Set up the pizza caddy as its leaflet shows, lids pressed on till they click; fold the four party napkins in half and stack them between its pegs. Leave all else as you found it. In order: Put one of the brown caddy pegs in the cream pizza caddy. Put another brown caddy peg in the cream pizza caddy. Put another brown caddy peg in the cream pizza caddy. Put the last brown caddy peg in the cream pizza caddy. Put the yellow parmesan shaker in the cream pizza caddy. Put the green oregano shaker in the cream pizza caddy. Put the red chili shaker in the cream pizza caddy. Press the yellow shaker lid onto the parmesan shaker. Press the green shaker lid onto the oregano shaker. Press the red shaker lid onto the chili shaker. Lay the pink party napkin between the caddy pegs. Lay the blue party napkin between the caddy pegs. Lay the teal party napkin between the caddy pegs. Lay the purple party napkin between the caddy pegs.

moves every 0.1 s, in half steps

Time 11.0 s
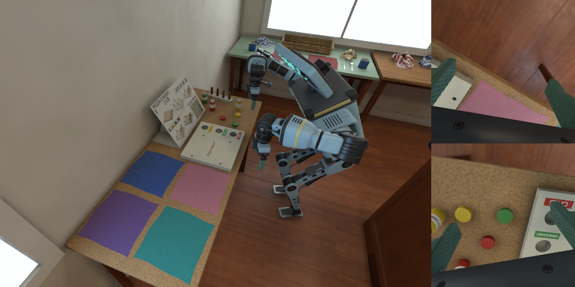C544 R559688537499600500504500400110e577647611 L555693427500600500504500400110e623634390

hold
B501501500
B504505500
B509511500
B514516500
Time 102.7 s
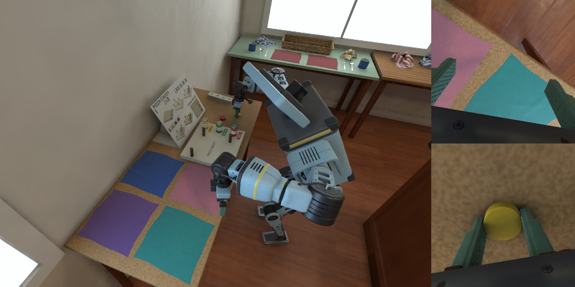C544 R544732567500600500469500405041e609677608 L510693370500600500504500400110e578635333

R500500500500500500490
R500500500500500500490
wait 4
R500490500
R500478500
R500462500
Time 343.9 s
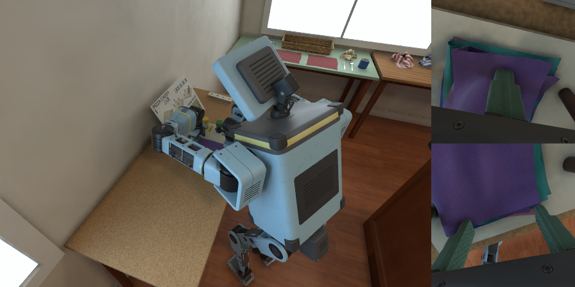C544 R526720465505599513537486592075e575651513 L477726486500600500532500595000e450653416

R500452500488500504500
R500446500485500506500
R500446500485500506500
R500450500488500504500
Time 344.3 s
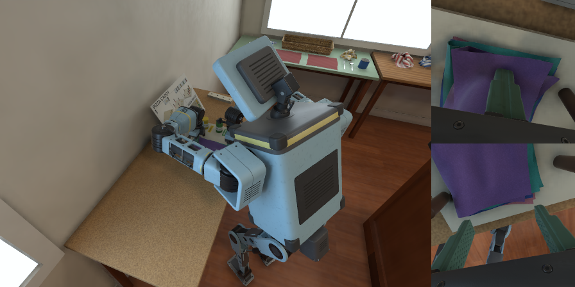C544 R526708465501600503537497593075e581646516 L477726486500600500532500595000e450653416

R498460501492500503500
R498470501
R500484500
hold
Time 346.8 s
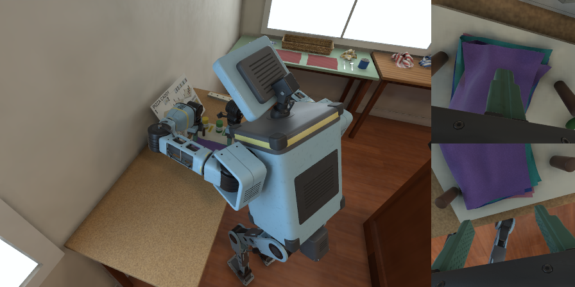C544 R526702465500600500537500593075e583643517 L475717483500600500528500596000e447649413

R487522510 L500502500
R484530512497498500505
R477538517497496500500 L499502498
R473544520498494501504 L499502498
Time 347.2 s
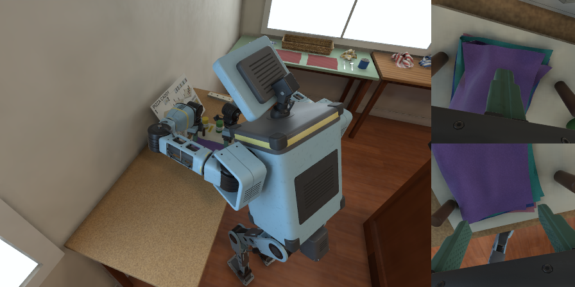C544 R521710468500600498535501594086e582647517 L475718483500600500528500596000e447649413

R473548520498494501500 L499506498
R477546519498496501500 L499510498
R484538512500498503500 L498516497e500500500
R492534506 L498522497
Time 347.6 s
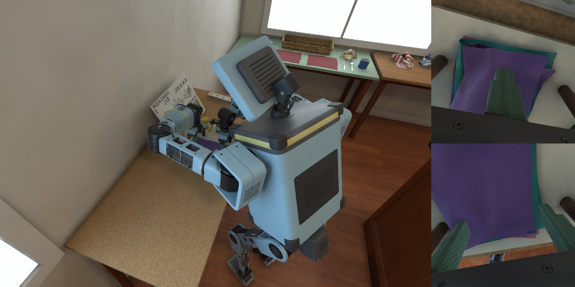C544 R517719472499600497532503595086e581653516 L475721483500600500528500596000e447650413

R497528502 L499520498
R498526501 L499518498
R500520500 L500514500
R500516500 L500514500
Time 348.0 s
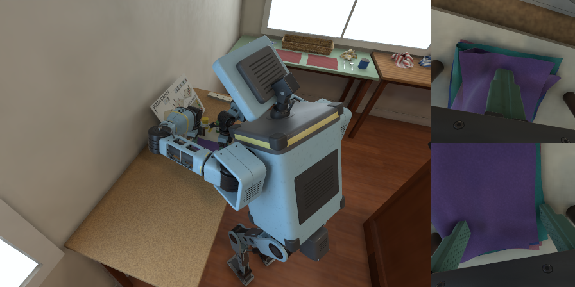C544 R517724472499600497532503595086e581657515 L475724483500600500528500596000e447651413

R500514500 L500512500
R500512500 L500510500
hold
hold
hold
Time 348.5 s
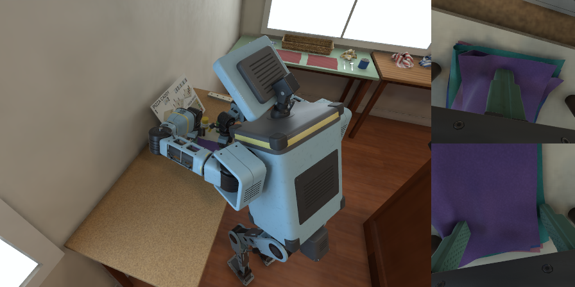C544 R516725472499600498532502595086e581657515 L475726482500600500528500596000e447652413

L501502502
L502502503500502500500
L502502503
L502500503500502500500
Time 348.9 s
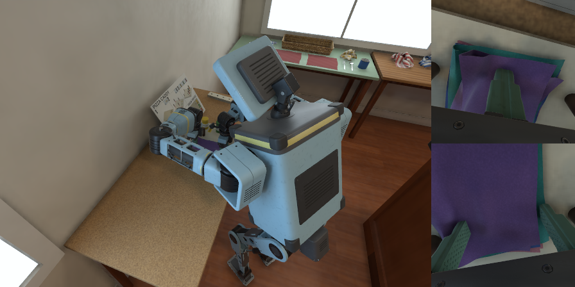C544 R516725472499600498532502595086e581657515 L475726483500600500529500596000e448653414

R500510500 L501500504500502500500
L502502506500502500500
L502502506500504500500
L501500504
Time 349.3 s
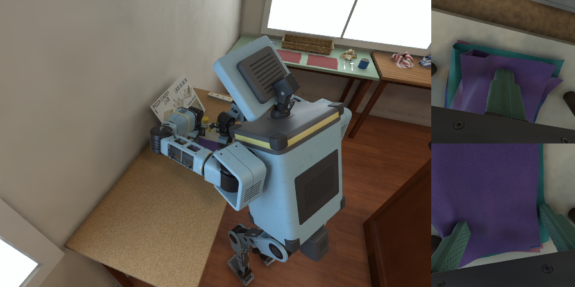C544 R516725472499600498532502595086e581657515 L476726484500600500531500595000e448653414

L501500504500502500500
L501500504
L501502504500502500500
L501502504
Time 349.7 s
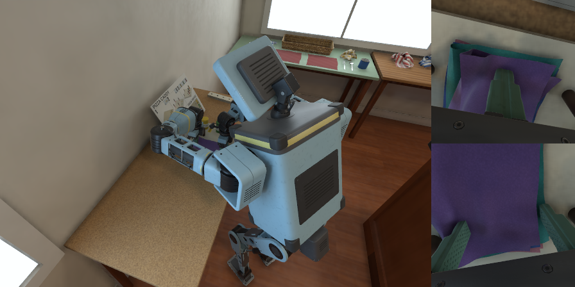C544 R516725472499600498532502595086e581657515 L476726484500600500533500595000e449653415

hold
hold
hold
L499500498
L498500497
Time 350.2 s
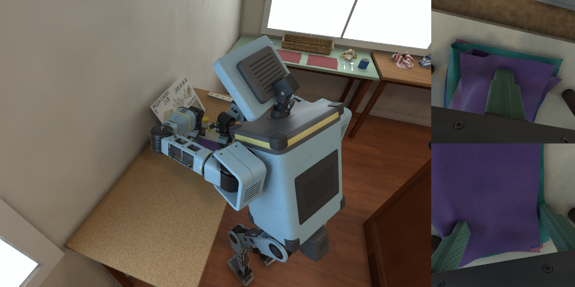C544 R516725472499600498532502595086e581657515 L476726484500600500533500595000e449653415

L495502496499498498500
L495502496499496498500
L496502495500496500500
L496502495500496500500
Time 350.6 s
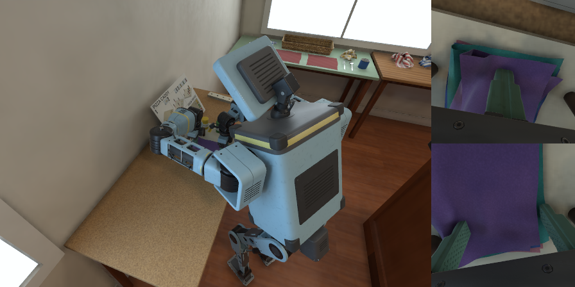C544 R516725472499600498532502595086e581657515 L475726483500600500530500595000e448653414

L496502495500496500500
L498502497
L499502498500498500500
hold
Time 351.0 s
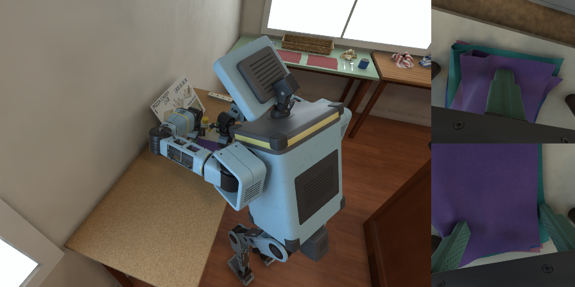C544 R516725472499600498532502595086e581657515 L475726483500600500528500596000e448653413

hold
L498500501
L500498503500502500500
hold
L501500504500502500500
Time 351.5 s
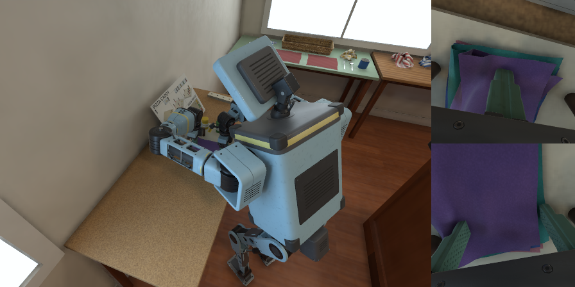C544 R516725472499600498532502595086e581657515 L475725483500600500529500596000e448653413

L501500504500502500500
L502500503500502500500
L502502503500504500500
L501502504
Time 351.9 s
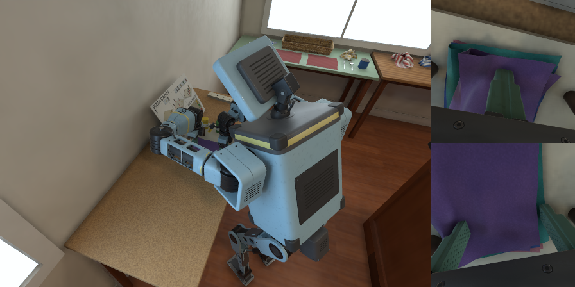C544 R516725472499600498532502595086e581657515 L475726483500600500531500595000e448653414

L501500504500502500500
L502500503500502500500
L502500503
L501502504500502500500
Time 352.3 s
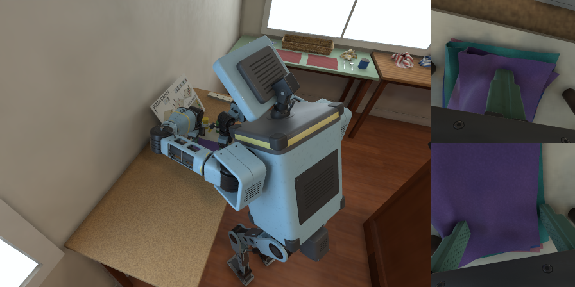C544 R516725472499600498532502595086e581657515 L476725484500600500533500595000e448653415

hold
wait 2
L500500503
L501500504500502500500
L502500503
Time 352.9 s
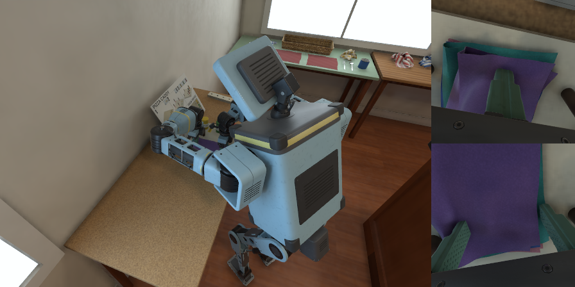C544 R516725472499600498532502595086e581657515 L476725485500600500534500594000e449653415

L502500503499502498500
L502502503499504498500
L502502503
L502500503500502500500
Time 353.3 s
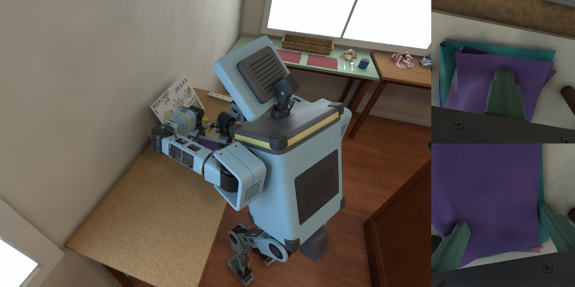C544 R516725472499600498532502595086e581657515 L477726485500600500535500594000e449653416

L501500504500502500500
L501502504500502500500
L502502503500502500500
hold
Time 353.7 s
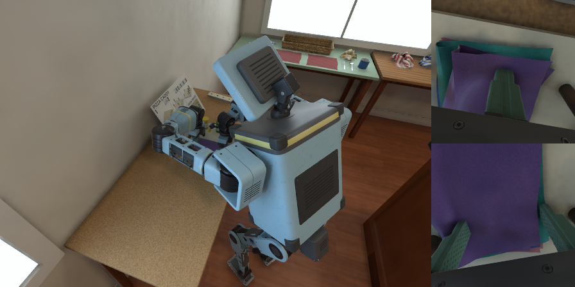C544 R516725472499600498532502595086e581657515 L477726486500600500537500593000e450653417

hold
hold
R500502500
R500494500
R500486500e501486502
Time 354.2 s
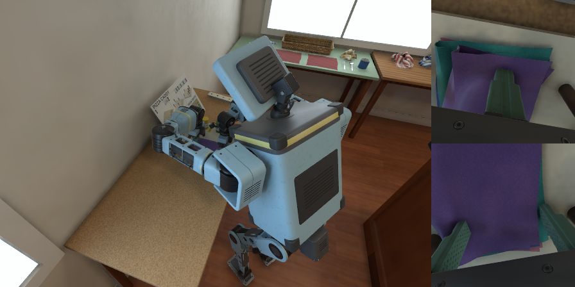C544 R516724472499600498532502595086e581657515 L477726486500600500537500593000e450653417

R500478500
R500474500 L500500500
R500472500 L500498500
R500468500 L500484500
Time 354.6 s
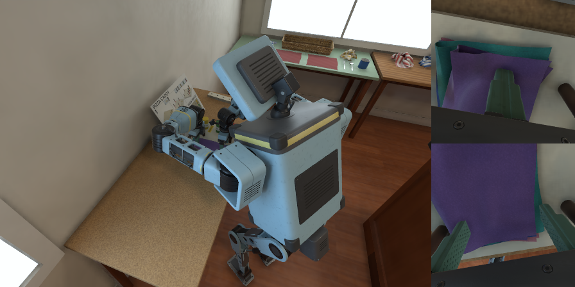C544 R517718472499600497532503595086e581653516 L477725486500600500537500593000e450653417

R500464500 L500470500
R500460500 L500462500e497474500
R501462494499500498503 L499460496500500500512
R503464483 L492456486
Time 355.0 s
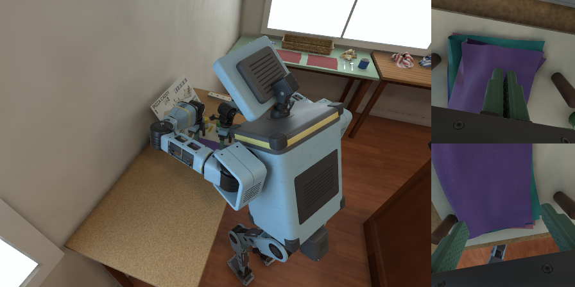C544 R517710471499600497532503595089e581649516 L477716485500600500537500593010e449648416

R503464468502498499500 L484454475500498500523
R505464459 L479450465500496500500
R504462455502500499500 L480446463500496500513
R505466456 L480446463500496500500
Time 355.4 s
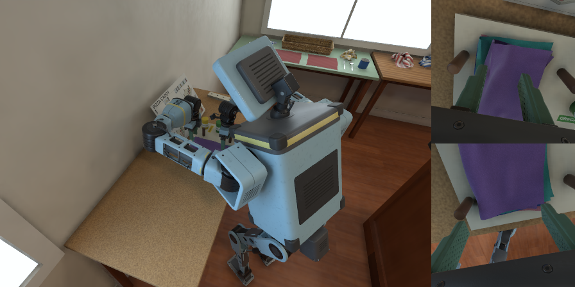C544 R518702462500600499532501595089e577645514 L473705478500600501535500594039e444643408

R506468461502500499500 L481452467500496500508e484472465
R503472468 L484460472499496498500e489474471
R504478475 L486468478497498500503
R503486483 L491478484498498501500
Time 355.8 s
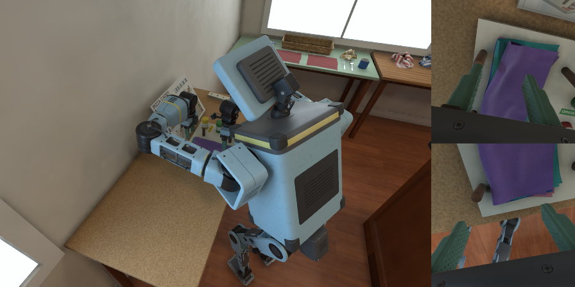C544 R519696456500600499532500595089e573640511 L470697472500600500532500595050e441638401

R502492489502500499500 L496486491500498500500
R501496494
R500498497500500500500
L500500500
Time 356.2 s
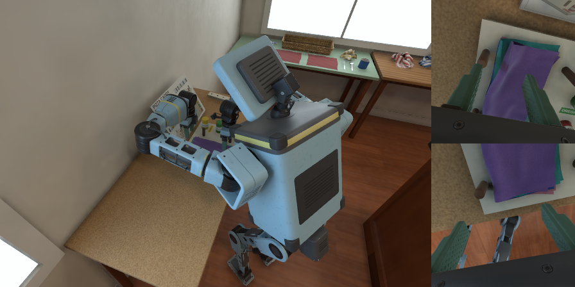C544 R519695454500600500532500595089e572640510 L469695471500600500532500595050e441637400

L500500500
R500500500500500500504 L500500500500500500509
R499494498 L499494498
R499484498500500500507 L499484498500500500525
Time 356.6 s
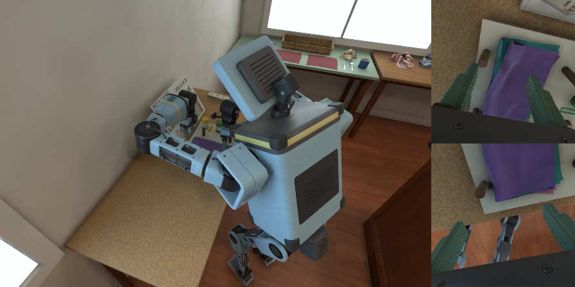C544 R519694454500600500532500595099e572639510 L469694471500600500532500595066e441637400

R499470498 L499470498
R498460497500500500507 L499460498500500500528
R498456497 L499456496
R498458497500500500503e502468496 L499458496500500500515
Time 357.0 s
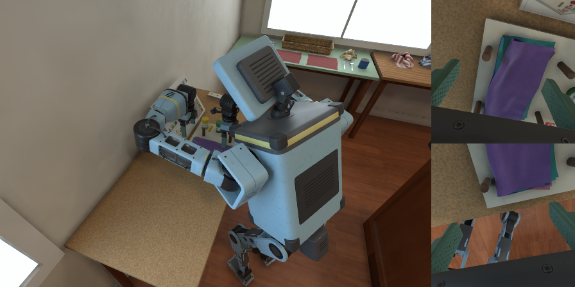C544 R519686454500600500532500595107e572635509 L469686470500600500532500595101e441633399

R498466497e502472496 L499466498
R500478497e500486497 L499478498
hold
R500500500
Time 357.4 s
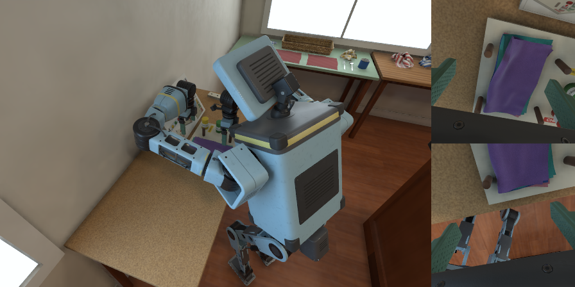C544 R519681453500600500532500595110e572631509 L468681470500600500532500595110e441631398

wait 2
R500500500
B493500500
L500500500 B480500500
B467500500
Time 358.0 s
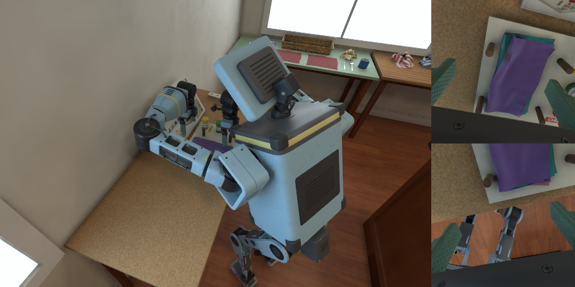C544 R520682451501600500532500595110e574631506 L470682468501600500532500595110e443631395

B455500500
B446500500
B441500500
B440500500
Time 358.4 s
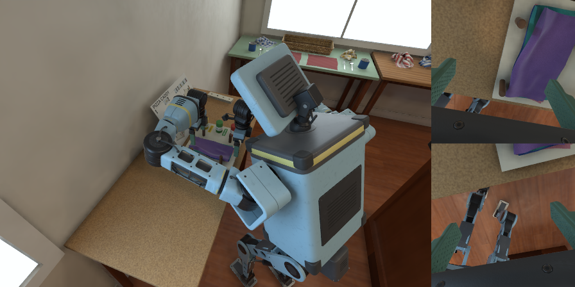C544 R534681432500600500532500595110e588631487 L484681449500600500532500595110e457631377

B442500500
B447500500
B455500500
B466500500
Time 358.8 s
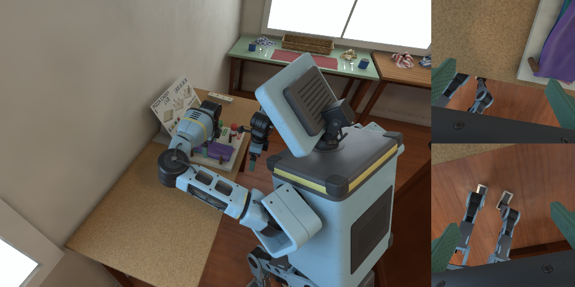C544 R549681412500600500532500595110e601631468 L498681429500600501532499595110e471631358

B479500500
B492500500
hold
hold
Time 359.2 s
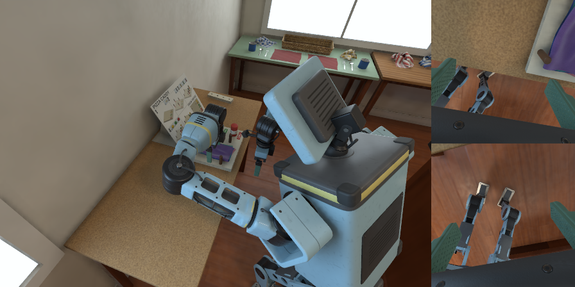C544 R552681408500600500532500595110e605631464 L501681425500600500532500595110e474631353

hold
hold
hold
hold
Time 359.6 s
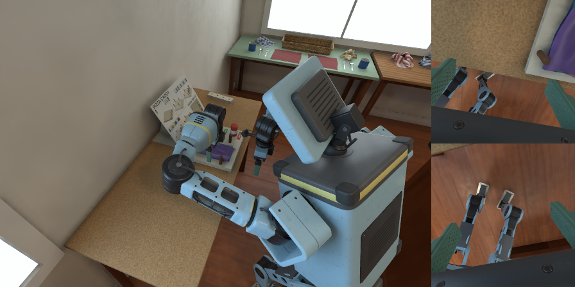C544 R551681408500600500532500595110e605631464 L501681425500600500532500595110e474631354

hold
hold
hold
hold
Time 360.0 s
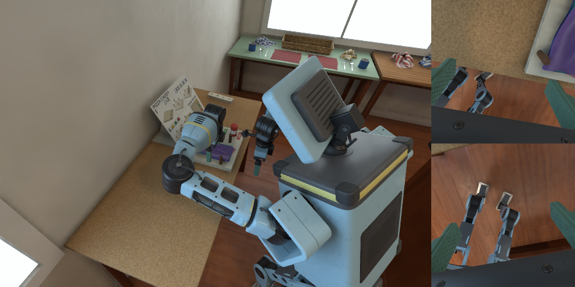C544 R551681408500600500532500595110e605631464 L501681425500600500532500595110e474631353

hold
hold
hold
hold
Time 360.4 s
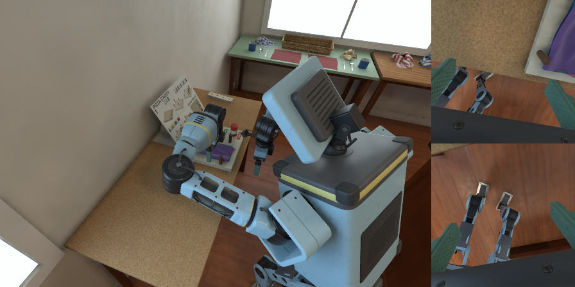C544 R551681408500600500532500595110e605631464 L501681425500600500532500595110e474631353

done
